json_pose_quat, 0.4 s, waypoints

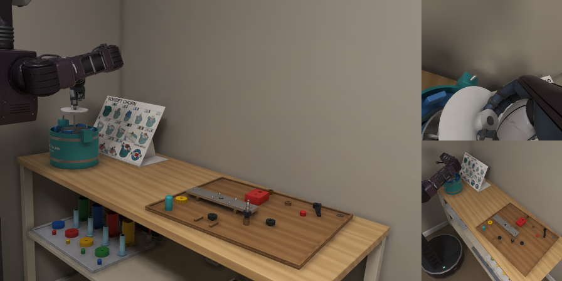R 493 213 258, 2 0 -100, 61 79 1, 21, tips 11 22 104, 19 56 105, 4 55 105, -8 36 47, -18 35 43. Base. Camera -677 -1213 547, 83 51 -22, 53 -84 7
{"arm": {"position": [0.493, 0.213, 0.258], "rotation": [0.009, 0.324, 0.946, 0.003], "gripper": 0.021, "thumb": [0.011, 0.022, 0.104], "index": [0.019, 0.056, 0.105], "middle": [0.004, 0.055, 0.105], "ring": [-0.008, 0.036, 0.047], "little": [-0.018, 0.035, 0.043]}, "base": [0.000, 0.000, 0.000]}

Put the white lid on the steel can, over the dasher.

{"arm": {"position": [0.492, 0.213, 0.223], "rotation": [0.013, 0.324, 0.946, 0.001], "gripper": 0.006, "thumb": [0.016, 0.050, 0.093], "index": [0.017, 0.040, 0.099], "middle": [0.004, 0.041, 0.099], "ring": [-0.008, 0.035, 0.048]}}
